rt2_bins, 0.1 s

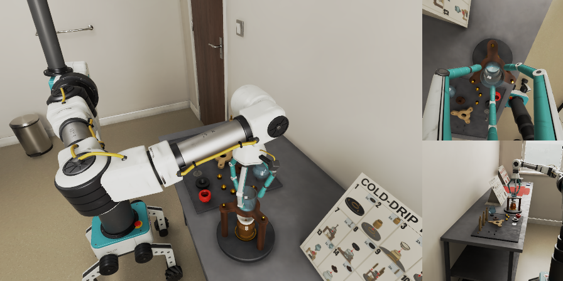R 469 -538 952, 0 1 -100, -97 24 1, 62, tips 0 -37 199, 32 18 199, -33 19 200. Base. Camera 230 -982 1497, 25 78 -57, 94 -34 -5

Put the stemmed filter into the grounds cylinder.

0 128 129 135 128 128 128 160 128 131 128 125 127 128 131 126 128 128 128 128
